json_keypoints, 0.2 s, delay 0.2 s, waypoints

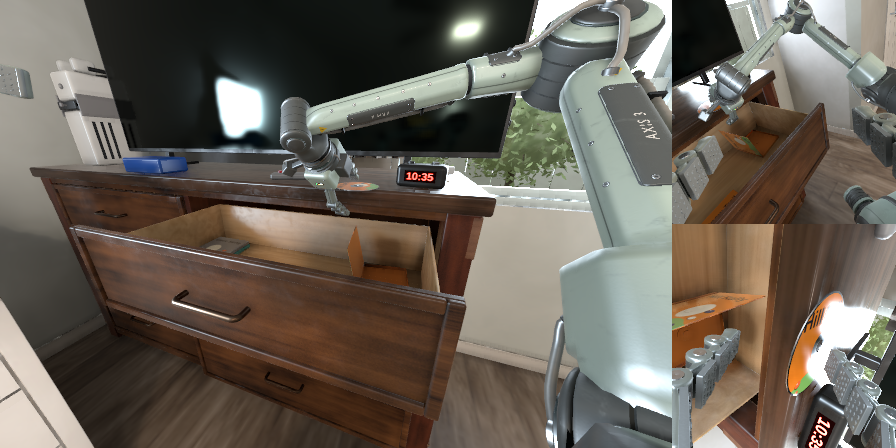R 562 -404 269, 37 -73 -58, 26 -52 82, 83. L 434 46 435, -26 -95 -20, -96 27 -3, 116. Camera 143 -55 389, 75 -56 -34, -60 -80 0
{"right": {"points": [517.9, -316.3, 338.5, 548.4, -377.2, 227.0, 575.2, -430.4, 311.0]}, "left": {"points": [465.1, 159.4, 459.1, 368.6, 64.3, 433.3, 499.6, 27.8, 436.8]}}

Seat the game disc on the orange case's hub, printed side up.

{"right": {"points": [528.8, -335.2, 386.6, 568.2, -414.2, 303.6, 576.8, -431.6, 331.1]}, "left": {"points": [465.1, 159.5, 458.9, 368.8, 64.2, 433.2, 499.8, 27.8, 436.6]}}
